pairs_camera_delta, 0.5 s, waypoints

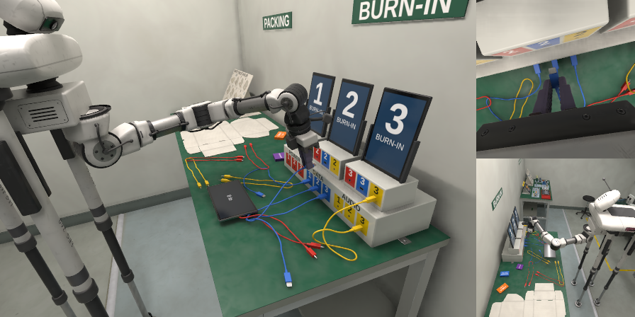R 220 16 826, 31 82 48, 29 40 -87, 14. Base. Camera 546, -10 -89 -45

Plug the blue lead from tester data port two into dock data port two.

position x=+28 y=+2 z=+11 rotation rx=+0.3 ry=-0.3 rz=+0.4 grip=-14 | base forward=+0 left=+0 turn_left=+0.0
